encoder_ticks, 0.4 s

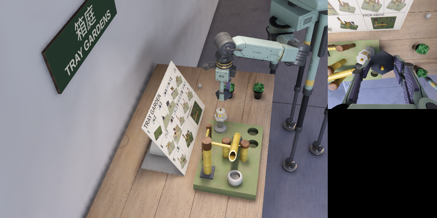R joints -63 113 73 71 71 113 31, 727 221 1058, -1 -2 -100, -73 -68 2, 58. Torso joints 589. Base. Camera 1395 1166 2091, -27 -67 -69, -88 46 -10
1328,3331,2876,2858,2858,3333,2405,58,589,0,0,2048

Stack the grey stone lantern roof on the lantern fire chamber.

1403,3326,2934,2684,2924,3322,2492,49,589,0,0,2048
